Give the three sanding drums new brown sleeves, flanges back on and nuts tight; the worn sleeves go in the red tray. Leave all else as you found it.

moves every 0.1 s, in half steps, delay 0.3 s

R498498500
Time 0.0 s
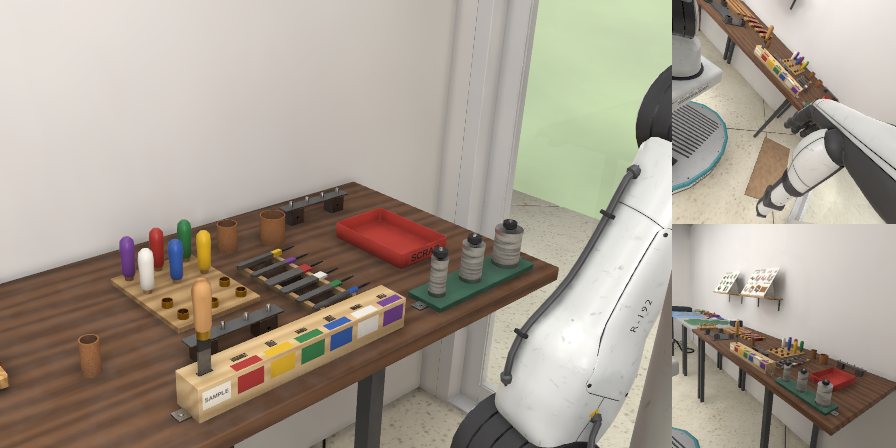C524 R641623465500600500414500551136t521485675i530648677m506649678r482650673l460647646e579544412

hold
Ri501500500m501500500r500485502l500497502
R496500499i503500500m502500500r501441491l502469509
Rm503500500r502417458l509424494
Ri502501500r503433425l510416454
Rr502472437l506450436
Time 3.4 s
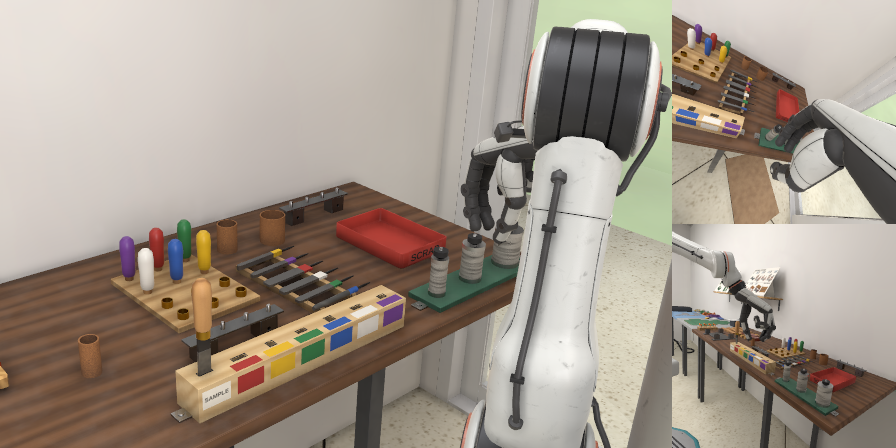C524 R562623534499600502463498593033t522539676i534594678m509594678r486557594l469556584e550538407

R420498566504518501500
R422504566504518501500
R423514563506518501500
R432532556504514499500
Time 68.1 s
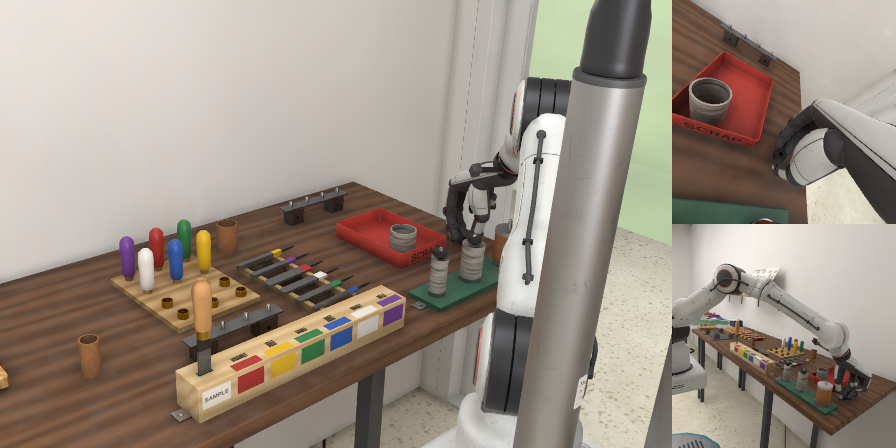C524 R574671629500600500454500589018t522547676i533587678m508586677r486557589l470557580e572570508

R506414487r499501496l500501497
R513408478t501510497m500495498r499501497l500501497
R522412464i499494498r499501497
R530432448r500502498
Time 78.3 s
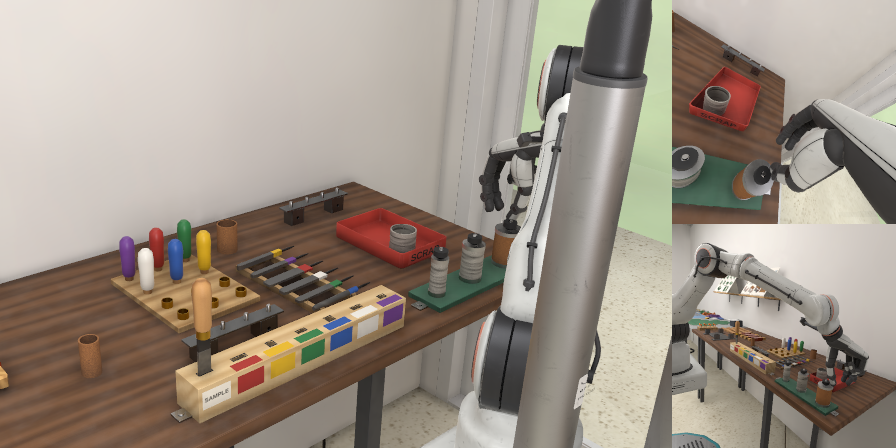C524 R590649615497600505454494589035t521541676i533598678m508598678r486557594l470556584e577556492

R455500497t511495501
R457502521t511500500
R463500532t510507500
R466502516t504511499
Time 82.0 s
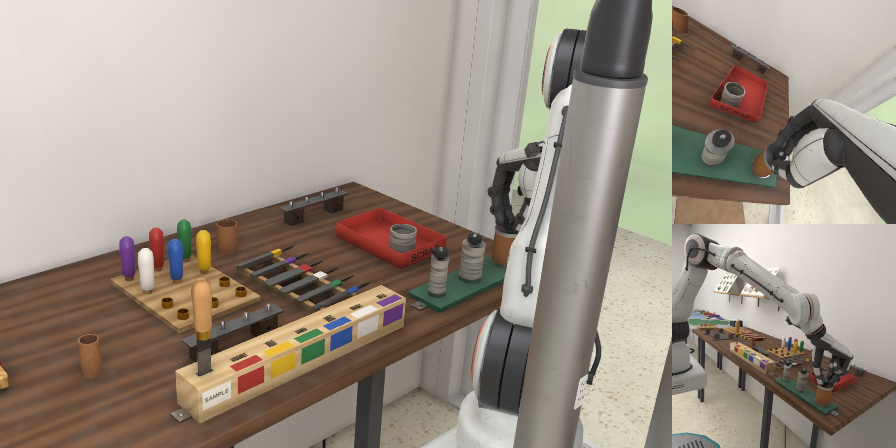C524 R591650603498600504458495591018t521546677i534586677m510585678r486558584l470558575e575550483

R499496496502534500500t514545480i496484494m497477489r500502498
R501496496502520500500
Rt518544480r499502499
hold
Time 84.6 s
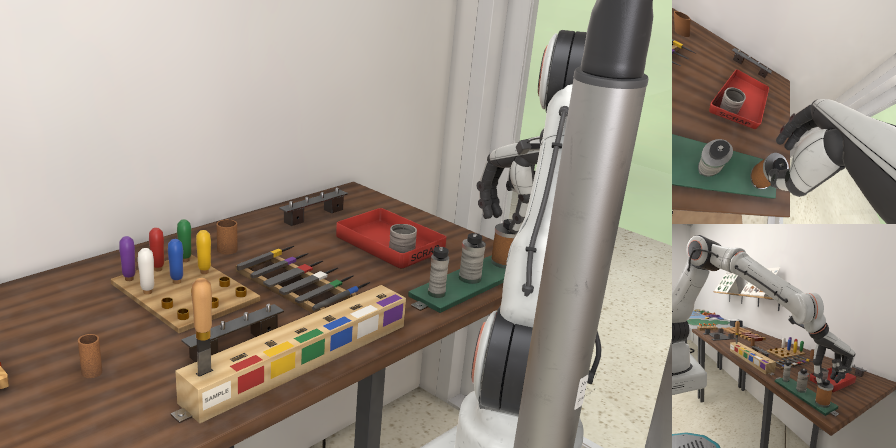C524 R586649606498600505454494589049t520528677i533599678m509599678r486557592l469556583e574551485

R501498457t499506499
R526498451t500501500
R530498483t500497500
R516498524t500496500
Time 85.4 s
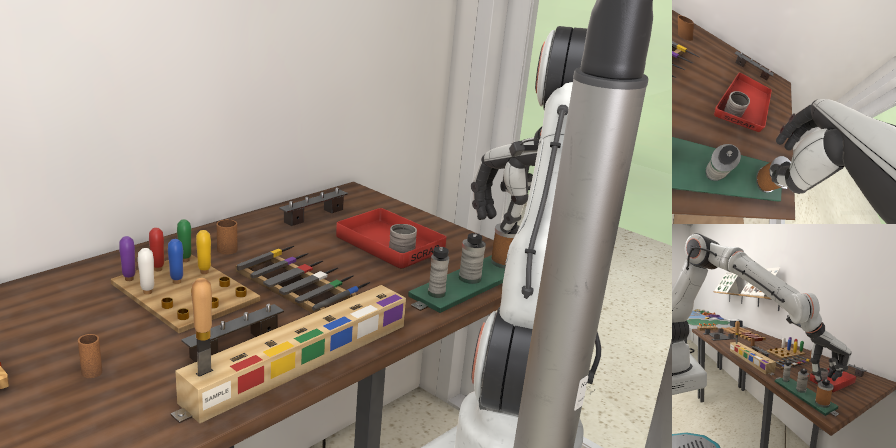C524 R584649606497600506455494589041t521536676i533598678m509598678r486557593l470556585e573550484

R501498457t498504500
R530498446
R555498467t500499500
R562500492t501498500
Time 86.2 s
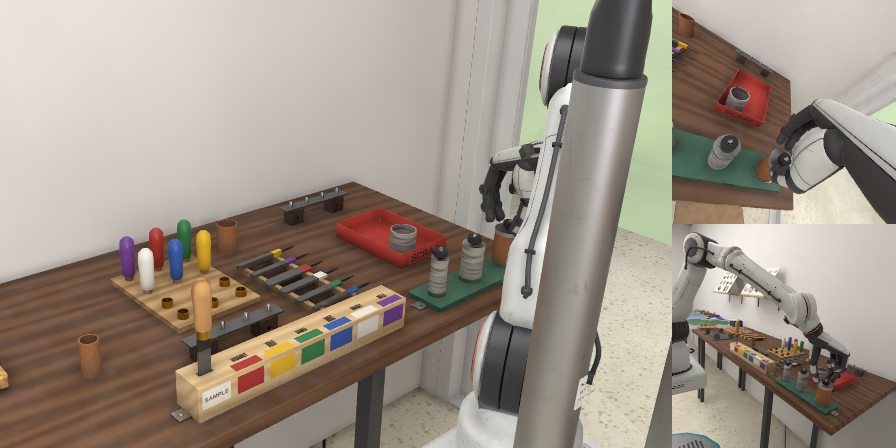C524 R589649602497600506455493589041t521536676i533598678m509598678r486557593l470556585e574549483

Rt500502500i500498500m500498500
Rt500504500i500496500m500496500
Rm500496500
Rt500504500i500496500m500496500
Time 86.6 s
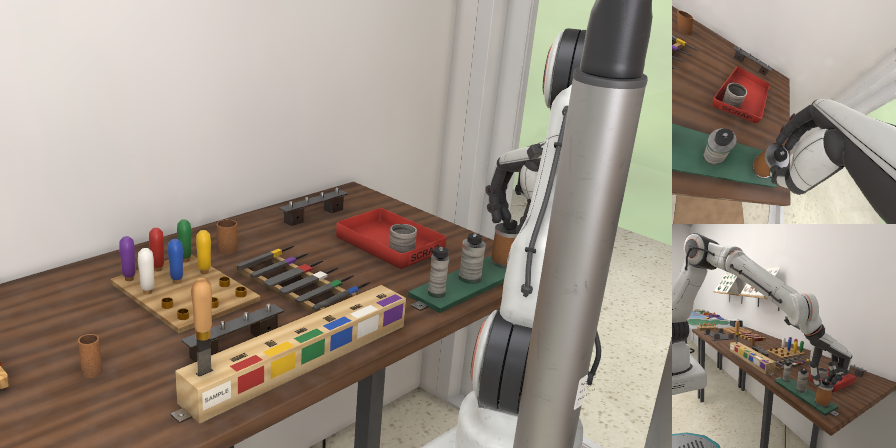C524 R591650602497600505455494589042t521535676i533598678m509598678r486557593l470556585e575550483

Rt500503500i500496500m500496500
Rt500503500i500496500m500496500
Rt500503500i500496500m500496500
Rt500503500i500496500m500495500
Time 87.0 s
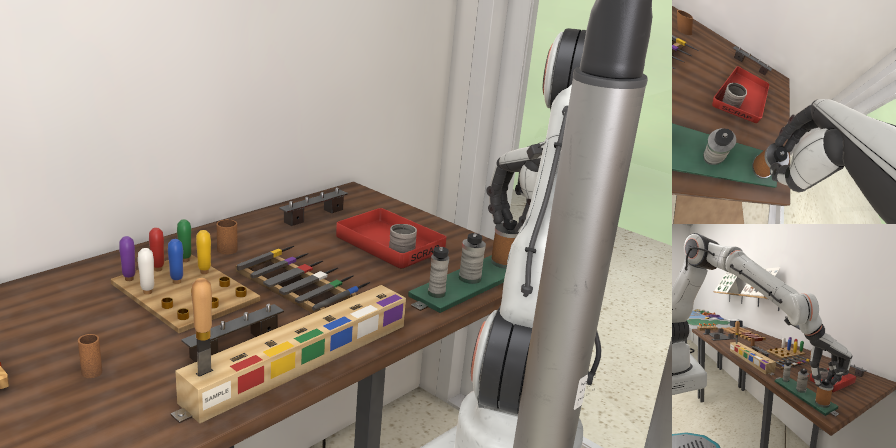C524 R591650602497600505455494589032t521540676i533593678m509593678r486557593l470556585e575550483

Rt500503500i500496500m500501500
Rt500503500i500501500m500501500
Rt500503500i500501500
Rt500504500
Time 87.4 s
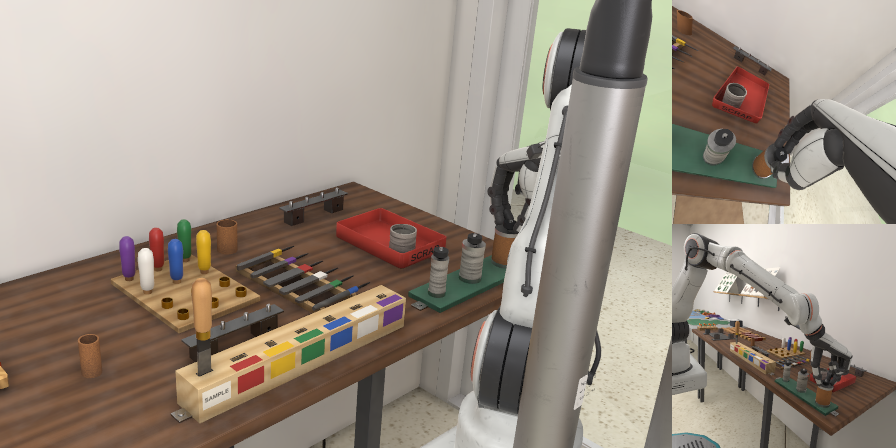C524 R591650603497600505455494589024t522543676i533589678m509590678r486557593l470556585e575550483

hold
Rt500503499i500497499m500497499l500500499
Rt501517494i499490497m499490496r500501497l500500497
Rt503533487i497483495m499483493r500500496l501500496
Rt505543481i497479493m499479491r500500496l501501496
R498496498500512500500r500500496l501501496
R500496498502526500500t505544480i497479492m499479491r500500496l501501497
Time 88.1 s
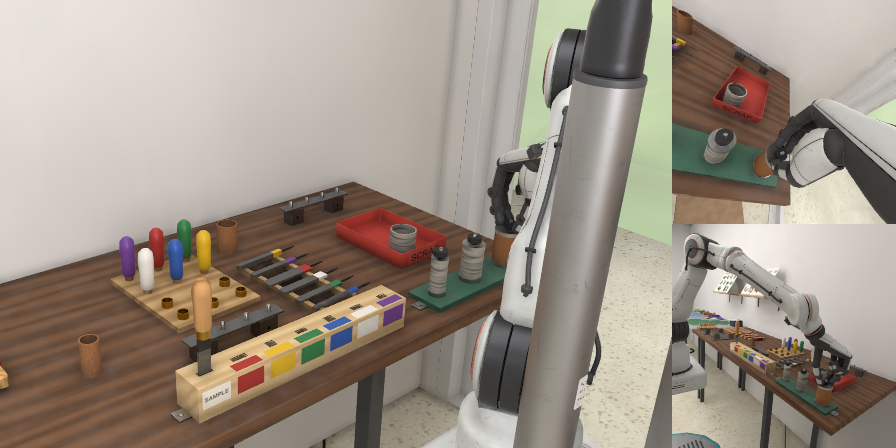C524 R591650602497600505455494589021t522547676i534588678m509590678r486558592l470556583e575550483

R498496498502538500500r500501496l500501497
R499496496502546500500t508544480r499501496l500501497
R500496498502540500500
R500494498502532500500t513543481r500501496l500501497
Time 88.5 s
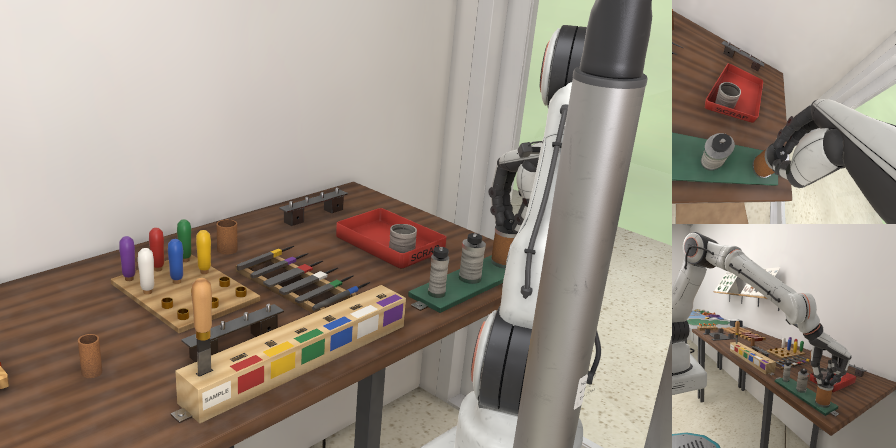C524 R591650602498600505467495594018t519547676i535586677m509589677r486557586l470557578e574549482

R500494498502518500500
hold
Rt518542481r499502498l500501498
hold
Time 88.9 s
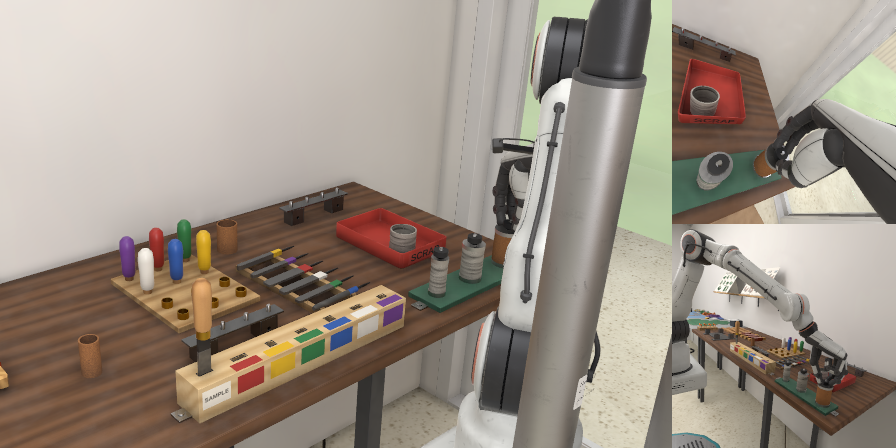C524 R590650602499600505493495600015t513550675i536584677m509588677r486558582l469558574e569546477

hold
Rt510522493i497490497m499489496l501500500
Rt499500500i500499500m500499500r500499501l500499501
Rt500499500i500501500m500501500
R502494498t499498500i500502500m500501500
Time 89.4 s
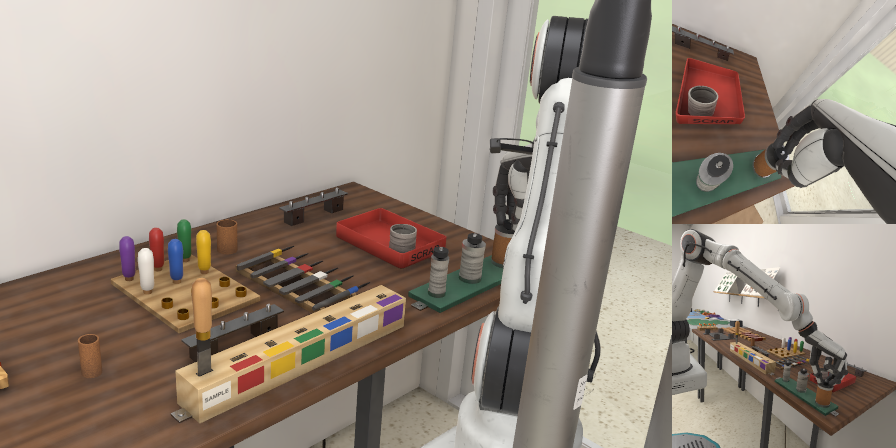C524 R590650602500600505494495600015t514550675i536584677m509588677r486560579l469560572e569545477

R502488498t499498499i500502499m500502499l501500500
R499480496t500497500i500502500m500503500
R492470491500498500500t503490501i499508500m500507500r500499503l501500502
R481464483500494500500t505491501i498508501m500505500r500498509l501497508
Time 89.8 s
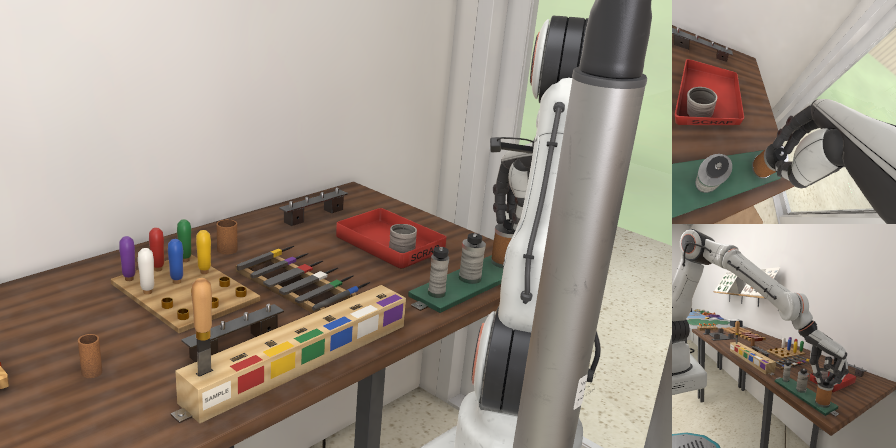C524 R591649602500600506494494600019t514548675i536587677m509590678r486559580l468559573e569545476

R464468465500490500500t505494501i498504501m500501500l500499506
R447480450500484500500t504499500m500499500r500499504l500499502
R438492441500482500500r500500503l501500502
R436500442500482500500t502500500r500500503l501500502
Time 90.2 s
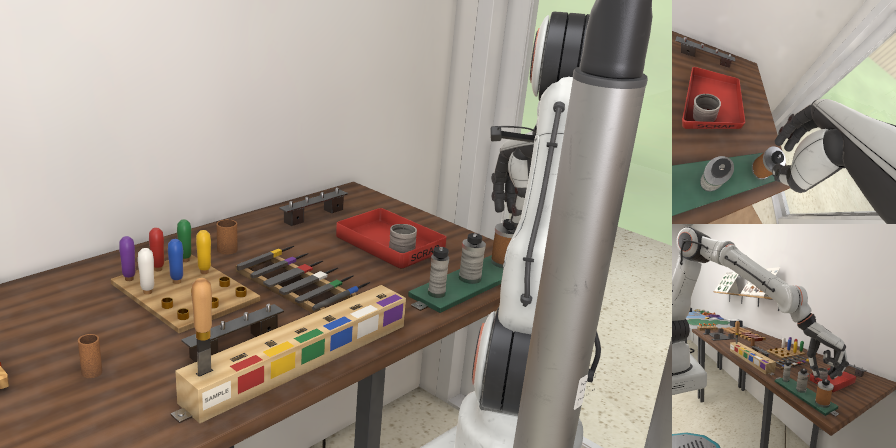C524 R588643600499600506491494599035t517539676i535595678m509596678r486557587l469557578e568544473

R443510449498482500500r500500503l501500502
R457518458498486500500r500500503l500500502
R473528474498490502500l500500502
R488532488l500500502
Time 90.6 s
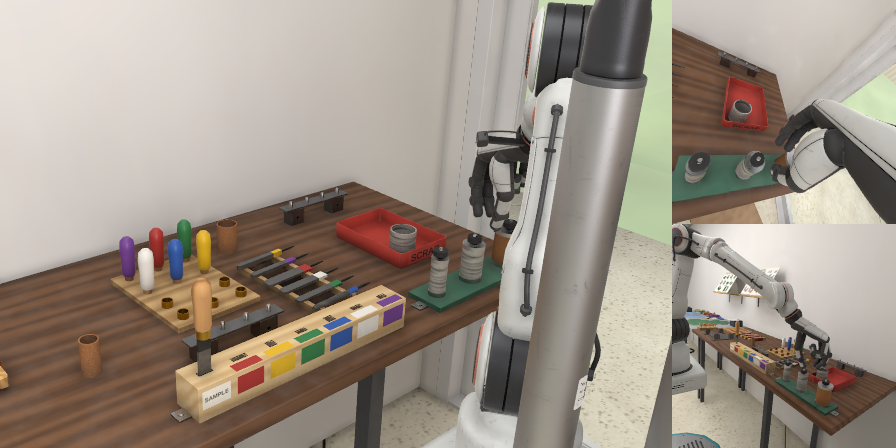C524 R575642588499600507479493597035t521538676i534594678m509595678r486557591l469557581e563540462

R497530496l501499502
R500520498
hold
hold
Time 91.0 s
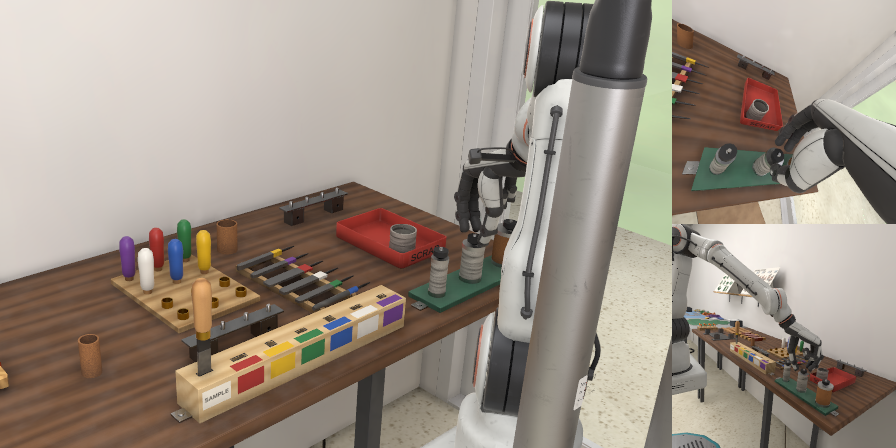C524 R570648584499600506473494596035t521538676i534594678m509595678r486557594l469556583e562539460

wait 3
Rt500504500i499494500m500495500
hold
Rt500504500i500494500m500495500
Rt500503500i500500499m501500500
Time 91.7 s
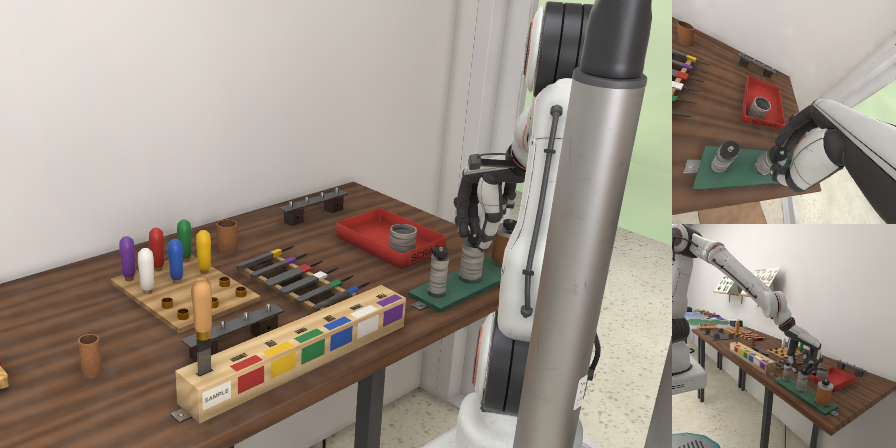C524 R570650583498600506473494596035t521538676i534594678m509595678r486557594l470556585e563539461

R500500498t500503500m500501499
Rt500503501m500501500
Rt500503500
Rt500504500i500501500
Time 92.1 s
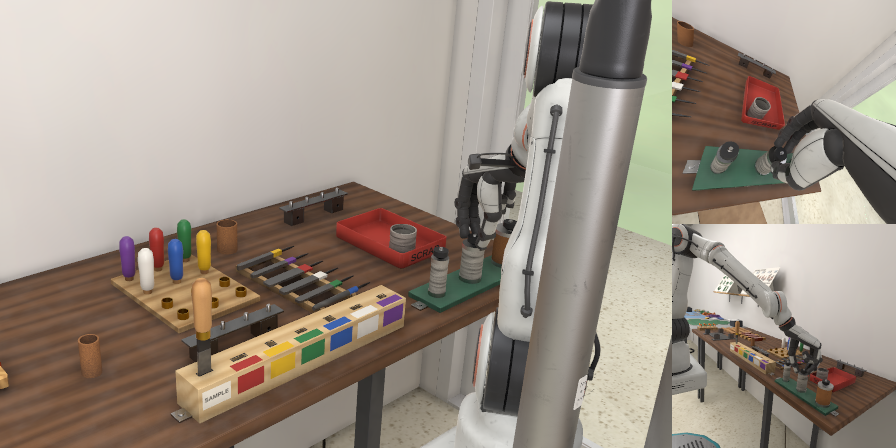C524 R570650584498600506473494596026t521543676i534590679m509590678r486557594l470556585e563539461

Rt500505500
hold
Rt500504500
Rt501511497i499495499m500494498r500500498l500500499
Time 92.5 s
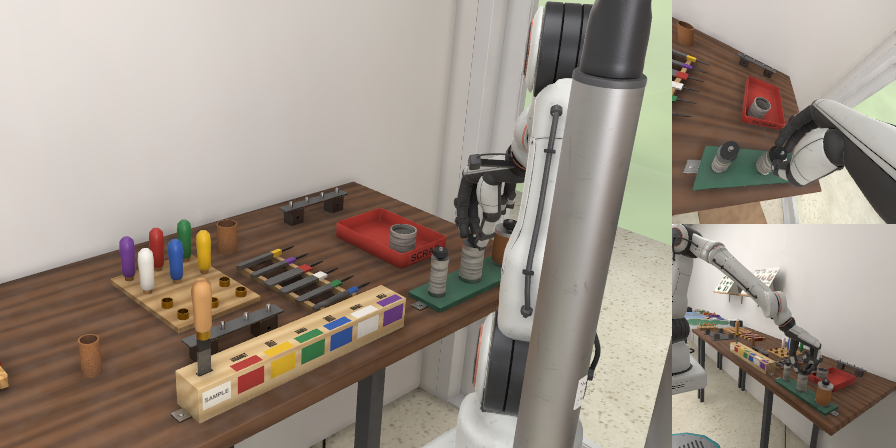C524 R570650584498600506473494596024t522547677i534592678m509592678r486557594l470556585e563540461

Rt502520492i498490497m499489495r500500496l501500496
Rt502523491i498489497m499488495r500500496
R500498500500494500500t502524491i498488497m499488496r500500496l501501496
R500496500500482500500t503526490i498487496m500487495r500500496l501501496
R500498500500466500500t503530488i498486495m500486494r500501496
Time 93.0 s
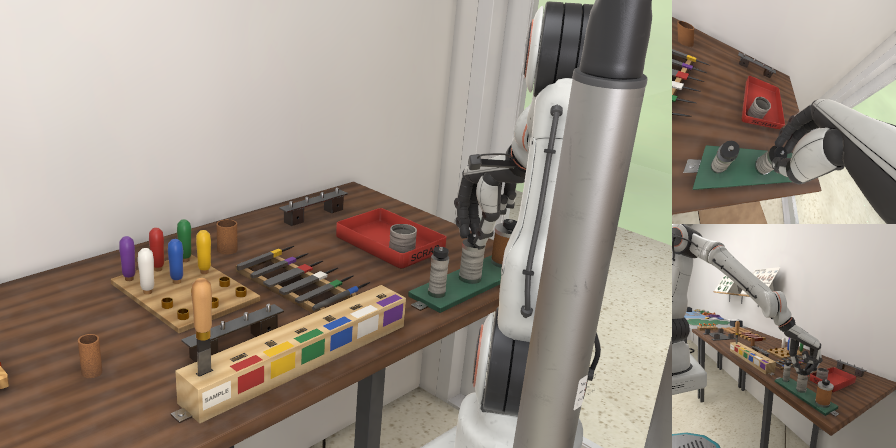C524 R570650583498600506473494596018t522551676i533591677m509590677r486557592l470556583e563540461

R500498500500450500500t503532487i498485495m500485494r500501496l500501497
R498498500500440500500r500501496l500501497
R498498498500438502500r500501496l500501497
R498498498500446502500t502532487r499501497l500501497
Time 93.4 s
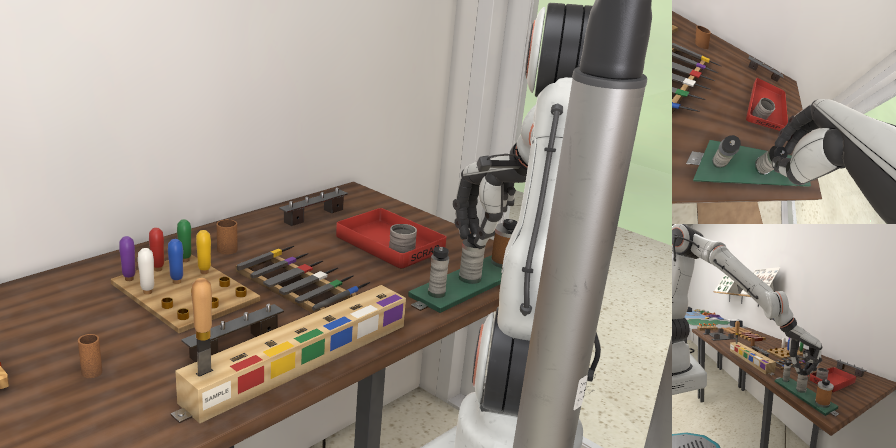C524 R570650583498600505460494591016t522552676i533589677m508589677r486557586l470557578e564540464

R496498499498458502500
R495498497498474502500r499502498l500501498
hold
hold
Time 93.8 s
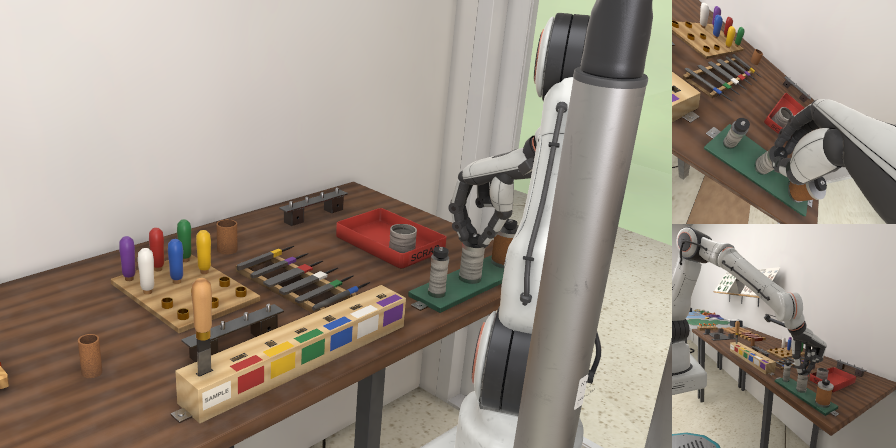C524 R570650584496600505424494565015t522552676i534589677m508588677r486558582l470558574e570545475

Ri498487496r500502499
hold
hold
R488498502t501517494i499494498m500492497
R483496507t500499500i499500500m500499500r500499500
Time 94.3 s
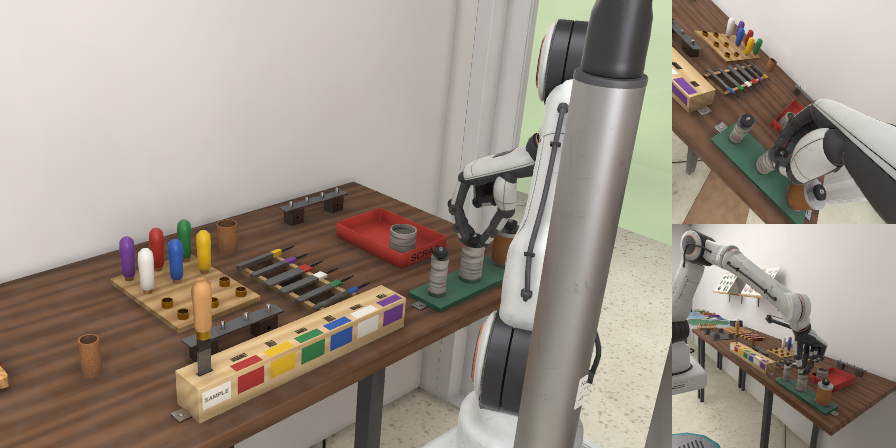C524 R571650584495600504417494556015t521552676i534588677m508589677r486561579l469559572e571547478

R480496511i500502500m500502500
R478496516500500500500t500502499i500504500m500504500
R484500527t500506498i501504500m500504500
R484500539t500509497i500503500m500503500
R470502541t499503498i500509501m500508501r500500504l501497503
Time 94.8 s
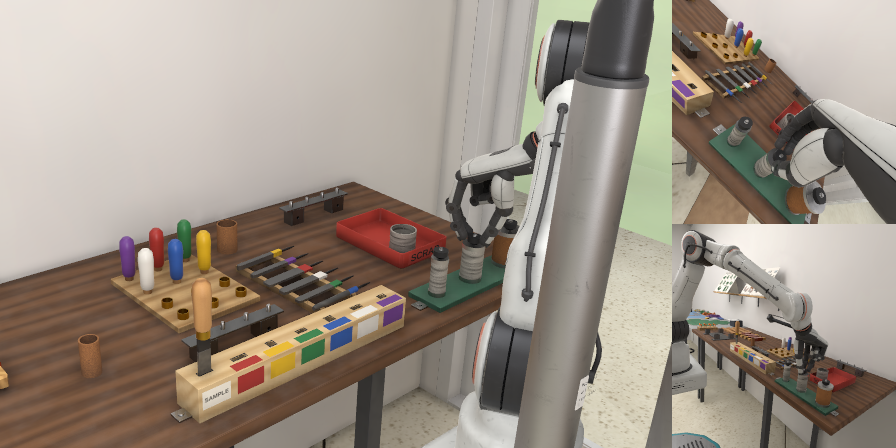C524 R569649585495600504417494556024t521542678i533588677m508588677r486560580l469559572e571547479

R453500534t502503497i500509501m500508501r500498505l501497508
R447500511t506502498i500506501m500504500r500496506l500498506
R453498487t508501499i500500501r500498508l500499503
R474498466t506498500i500498500l501500502
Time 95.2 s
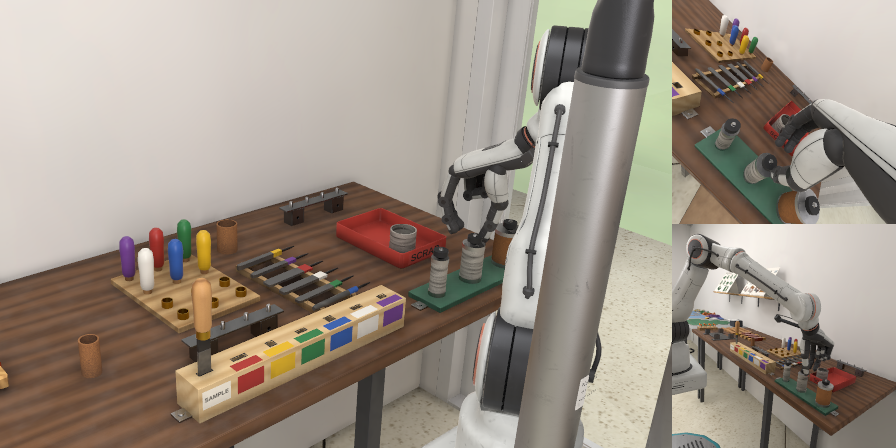C524 R566649592495600503417494555037t516535677i534594677m508594677r486560581l469558573e571550484

R495498456t501498501m501500500r500501505l501500502
R520498460t499498501r500500503l501500502
R540498473t498498501l500500502
R549498492t497497501r500500502l500500503
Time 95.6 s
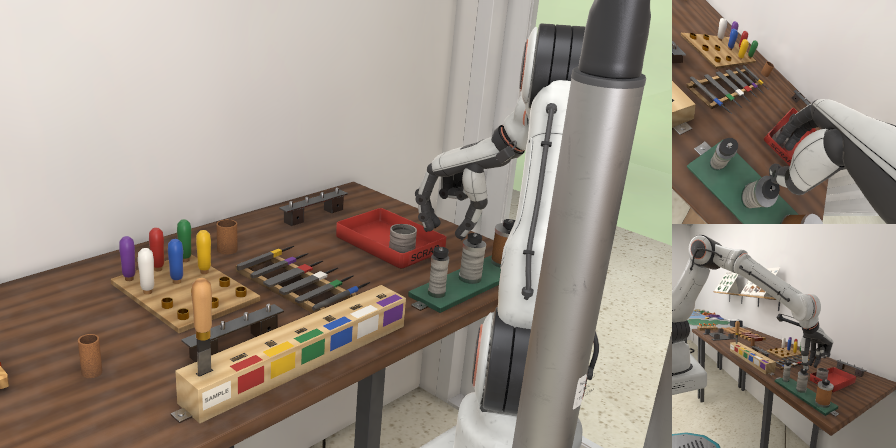C524 R557649591496600503417494555040t523537675i534599678m508598678r486557590l469556579e568548483

R546500509t494495501
R529500528t491495501l500500502
R505500542t490499500
R480498540t493504499
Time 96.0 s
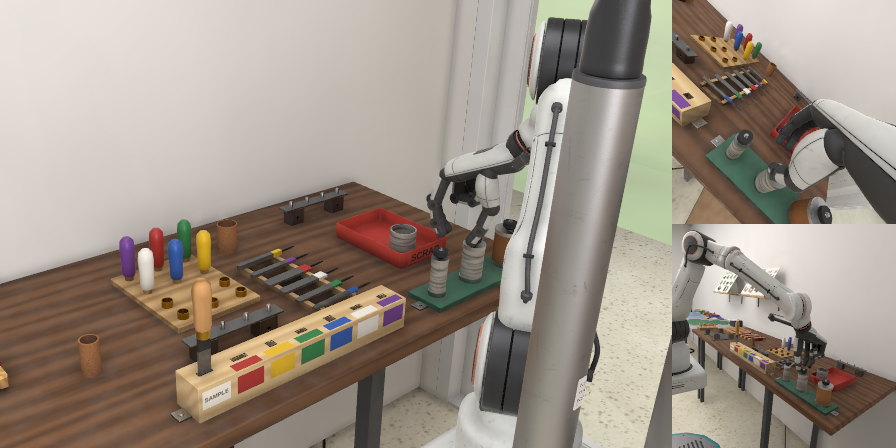C524 R563649585495600504417493556039t528537676i534598678m509598678r486557593l470556582e569546478

R464498528t497507499
R457498509t501508499
R458498489t506508499
R472498468t509504500
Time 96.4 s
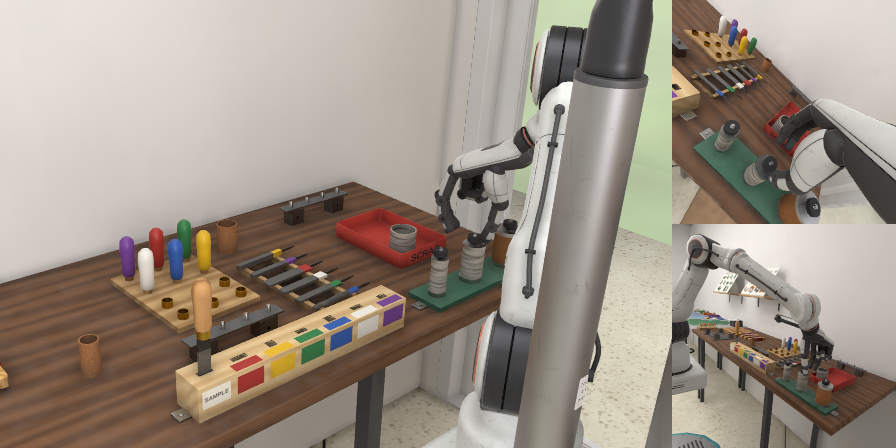C524 R566649592495600503417494556049t516528677i534598678m509598678r486557594l469556584e571550484

R491500457t509500500
R518498463t506497501
R536500472t504494501
R545500489t501490502
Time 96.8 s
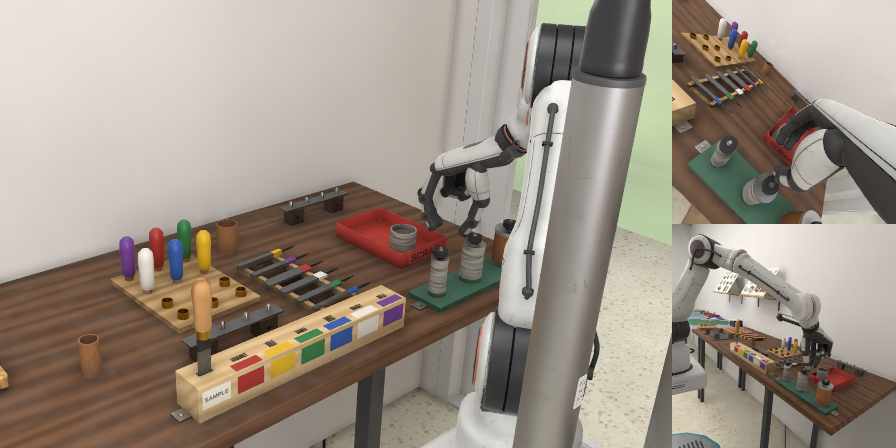C524 R558649591495600503417494555036t517540675i534598678m509598678r486557594l469556584e568548482

R544500507t496488502
R529500528t493489502
R507500541t490495501
R482500539t492501500
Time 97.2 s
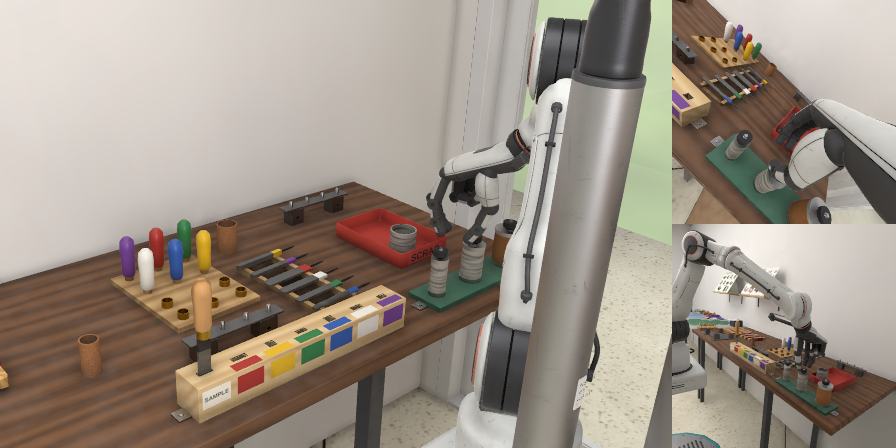C524 R563649585495600504417493556035t529541675i534598678m509598678r486557594l469556584e569546478

R464500530t494506499
R457498509t499510499
R456498489t503511499
R469496469t510511499
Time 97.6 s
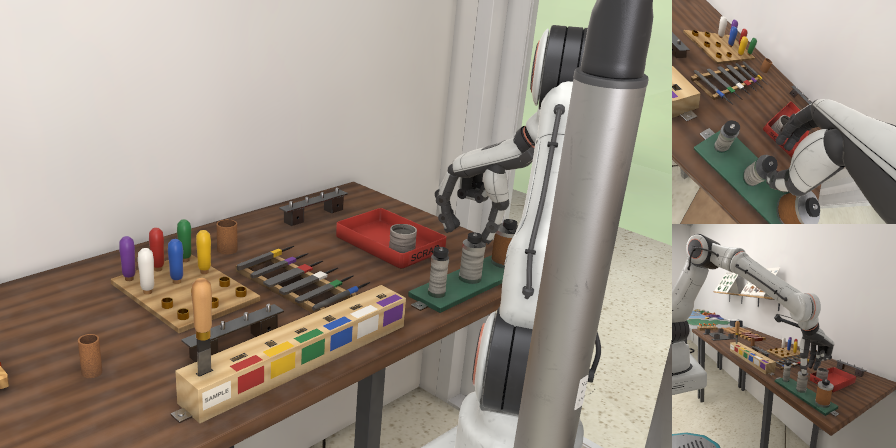C524 R566649592495600503417494556052t519524678i534598678m509598678r486557594l469556584e571550484

R489498457t511505500
R516500459t510498501
R536502470t506495501
R545500489t502491502
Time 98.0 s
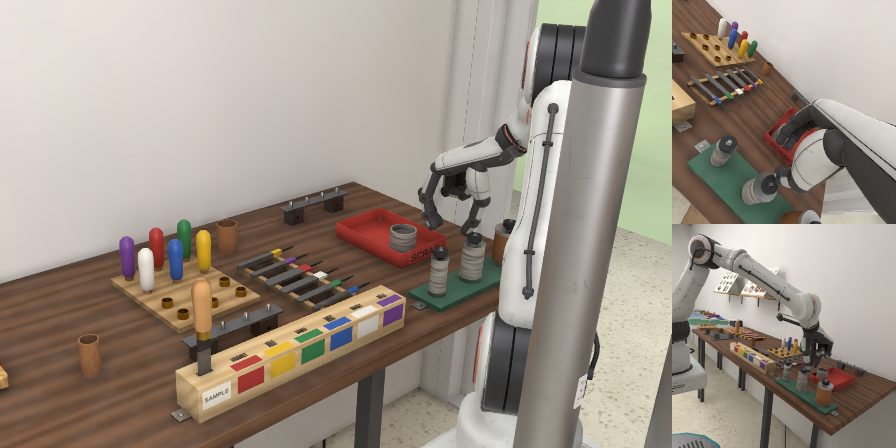C524 R558649591495600504417494555037t514540675i534598678m509598678r486557594l469556584e568548482

R544500507t498489502
R529500526t494489501
R509500541t490493500
R482500541t490500500
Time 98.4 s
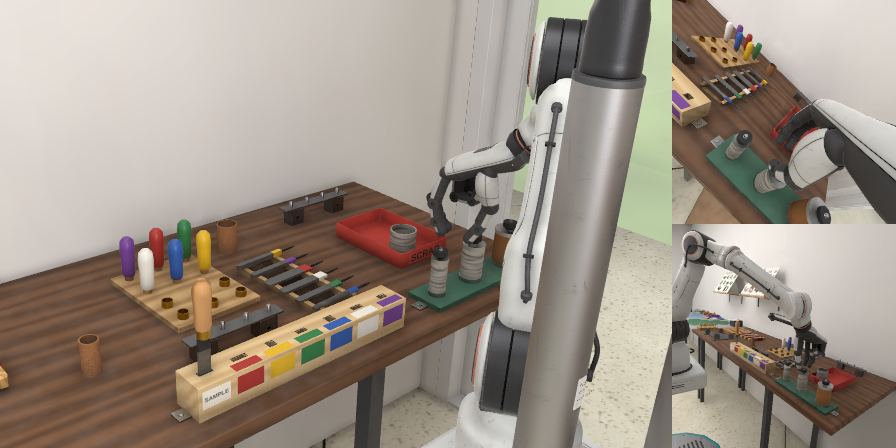C524 R563648585495600504417493556035t529542675i534598678m509598678r486557594l469556584e569546478

R464500530t492506499
R455498509t497510499
R456498489t503512499
R471496470t508511500
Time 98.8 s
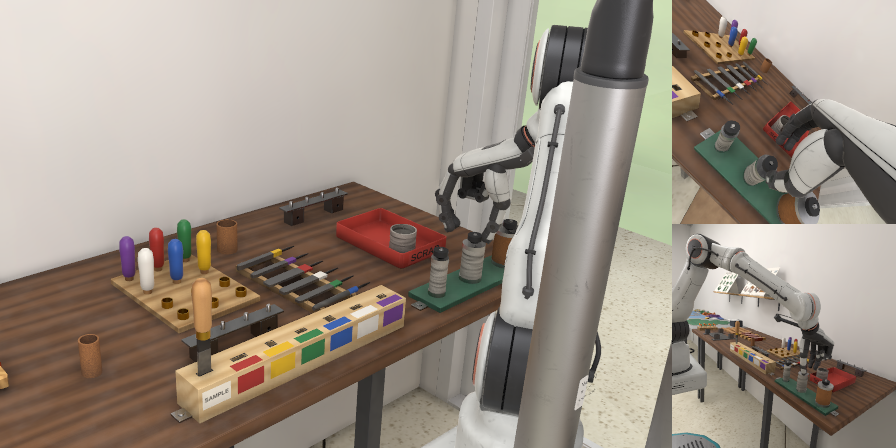C524 R566649592495600503417494556053t521524677i534598678m509598678r486557594l469556584e571549484

R489500457t511506501
R516500459t510499501
R536502470t507495501
R545502489t502491502
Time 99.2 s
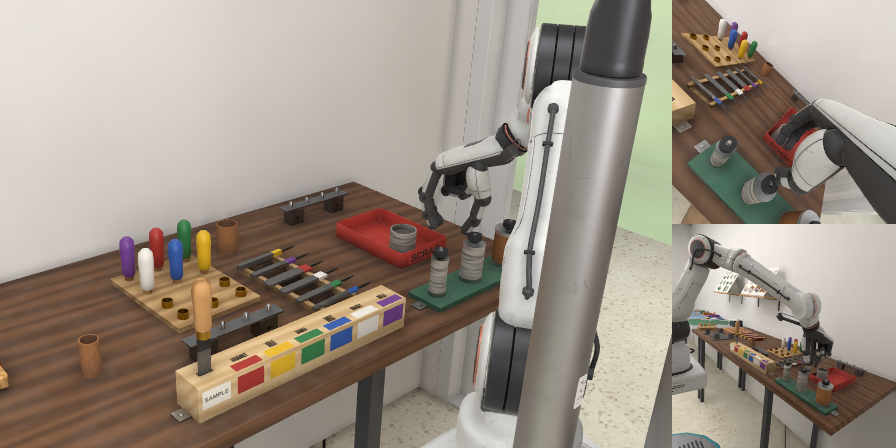C524 R558648591495600503417494555037t514540675i534598678m509598678r486557594l469556584e568548482

R544500507t498489502
R527500526t493490502
R509500541t490494500
R482500541t489500499
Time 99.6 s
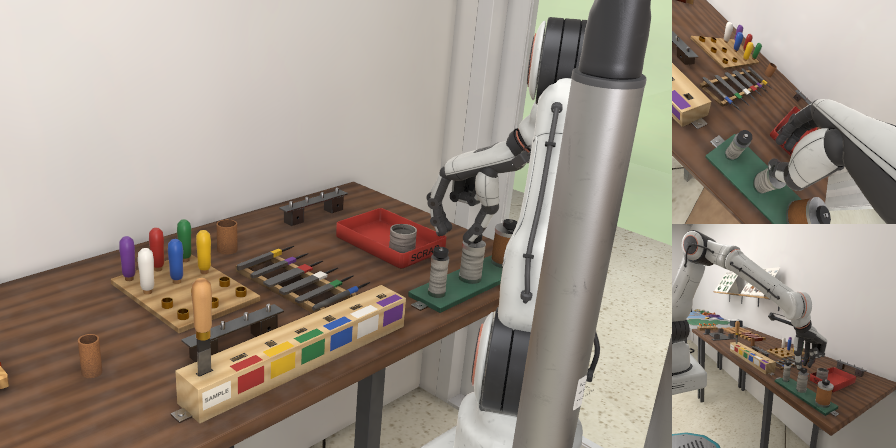C524 R563648585495600504417493556034t530542676i534598678m509598678r486557594l469556584e569546478

R465498532t492507499
R455498511t497511499
R456498489t503512499
R471496468t507509499
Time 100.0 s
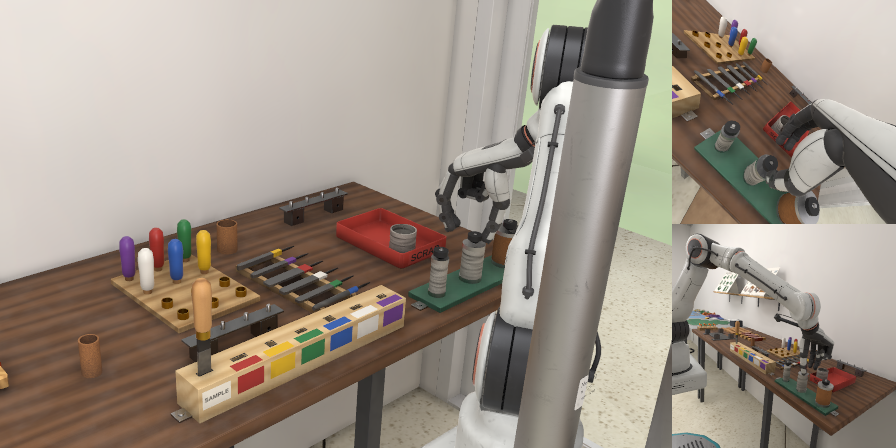C524 R566648592495600503417494556052t520524678i534598678m509598678r486557594l469556584e571549484

R491500457t510504500
R516500461t509498501
R536500470t506494502
R545502489t502491502
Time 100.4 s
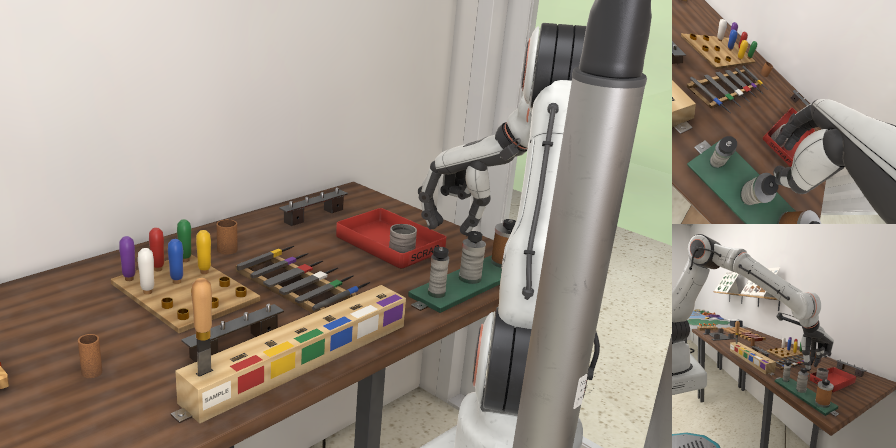C524 R558648591495600503417494555036t515540675i534598678m509598678r486557594l469556584e568548482

R546500507t497489502
R527500528t493490501
R504500540t492496500
R480500538t494501500
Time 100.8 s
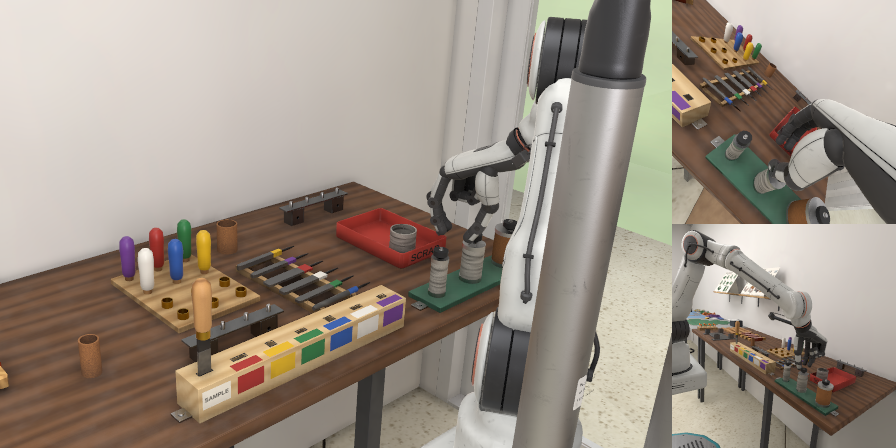C524 R563648585495600504417493556035t529542676i534598678m509598678r486557594l469556584e569546478

R464500528t497506500
R457500509t501507499
R458500489t505508499
R473498470t506504500
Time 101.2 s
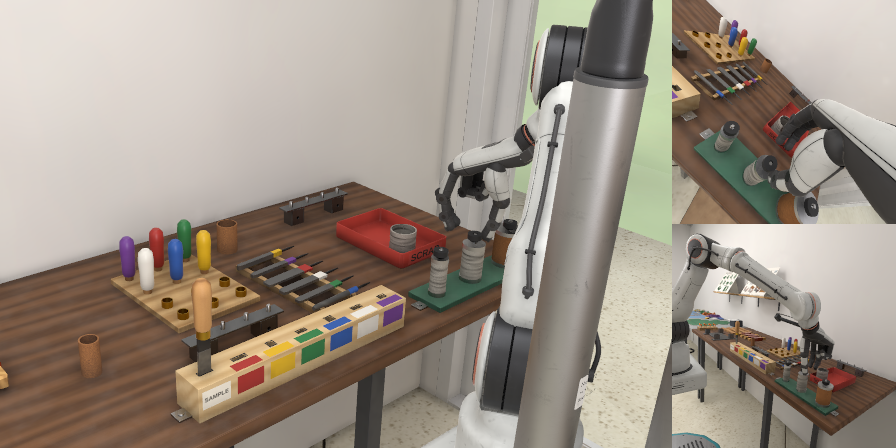C524 R566648592495600503417494556050t518527677i534598678m509598678r486557594l469556584e571549484

R491498457t507500501
R518498461t504497501
R536500472t502495501
R545500491t498494501
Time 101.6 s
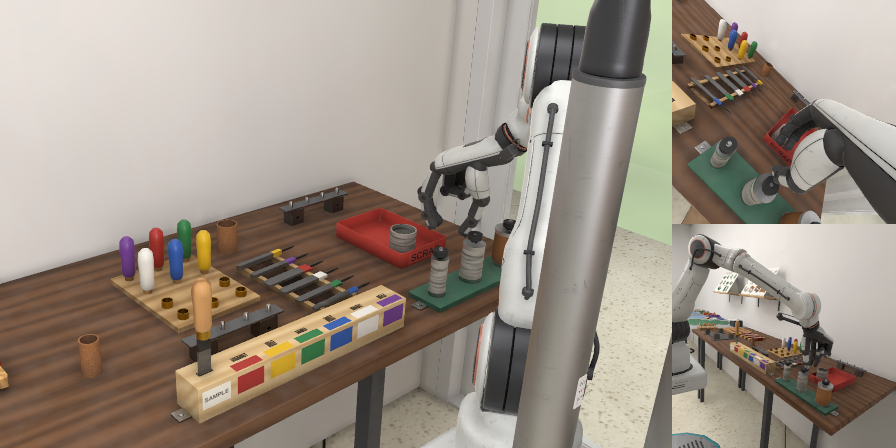C524 R558648591495600503417494555038t519539676i534598678m509598678r486557594l469556584e568548482

R543500505498500498500t496494500
R537502502495500495500t494496500
R527504492492500491500t495500500
R515502491494500491500t498501500
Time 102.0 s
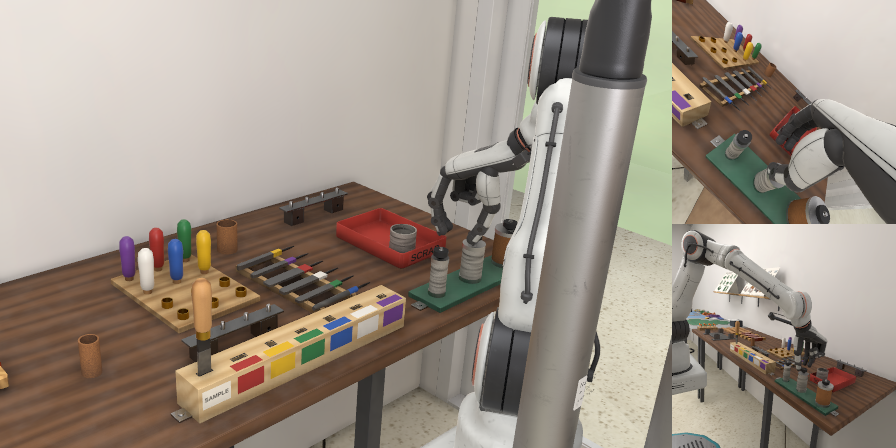C524 R563648585495600504417494556040t528536677i534598678m509598678r486557594l469556584e569546478

Rt499502500
hold
hold
hold
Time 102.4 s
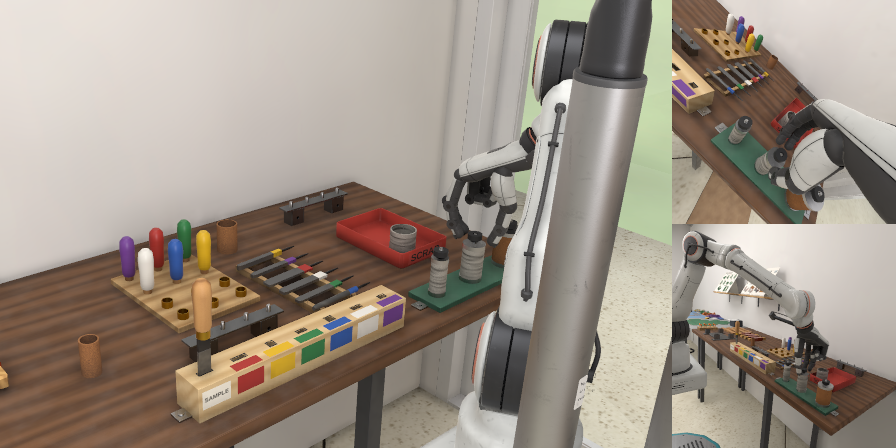C524 R570649585500600500417500556044t521533677i534598678m509598678r486557594l469556584e570547479

hold
R498498498
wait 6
Rt500506499i500496500m500496500
hold
Rt500505500i500496500m500496500
Rt500503500i500496500m500496500
